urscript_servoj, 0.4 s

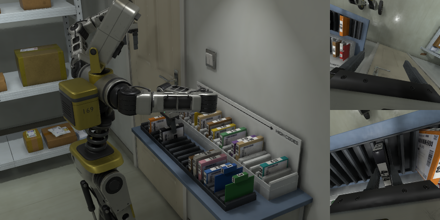R joints 84 29 -99 122 71 -85 102, 344 -67 78, 14 -2 -99, 12 99 0, 28. L joints 144 62 -113 92 116 -114 31, 380 360 396, 0 0 -100, 0 100 0, 110. Torso joints 481. Base. Camera -590 -1447 941, 50 76 -41, 83 -56 -3
servoj([1.4623, 0.5064, -1.7238, 2.1373, 1.2384, -1.4785, 1.7850]) # right
rq_move(189) # right
servoj([2.5148, 1.0810, -1.9731, 1.6039, 2.0210, -1.9978, 0.5342]) # left
rq_move(0) # left
set_torso([0.481])
set_base([0.000, 0.000, 0.0000])

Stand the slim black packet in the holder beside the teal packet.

servoj([1.4571, 0.5068, -1.7278, 2.1354, 1.2278, -1.4732, 1.7847]) # right
rq_move(254) # right
